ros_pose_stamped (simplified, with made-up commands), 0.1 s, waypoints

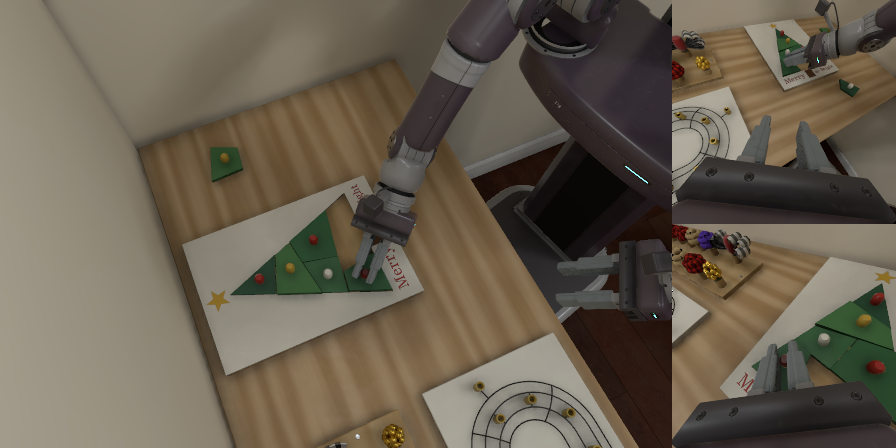R 551 -93 46, 68 37 -63, 48 -88 1, 15. L 364 128 171, 48 -58 -66, -76 -65 0, 37. Camera 771 122 892, -25 -34 -91, -80 60 0
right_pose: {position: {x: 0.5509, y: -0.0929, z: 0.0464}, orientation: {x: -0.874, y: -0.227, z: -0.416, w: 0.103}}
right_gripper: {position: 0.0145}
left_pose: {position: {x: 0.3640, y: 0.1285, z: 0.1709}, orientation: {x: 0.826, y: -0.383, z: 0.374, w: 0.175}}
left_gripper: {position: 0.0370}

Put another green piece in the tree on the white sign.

right_pose: {position: {x: 0.5501, y: -0.0915, z: 0.0436}, orientation: {x: -0.874, y: -0.227, z: -0.416, w: 0.103}}
right_gripper: {position: 0.0000}
left_pose: {position: {x: 0.3640, y: 0.1285, z: 0.1709}, orientation: {x: 0.825, y: -0.387, z: 0.373, w: 0.175}}
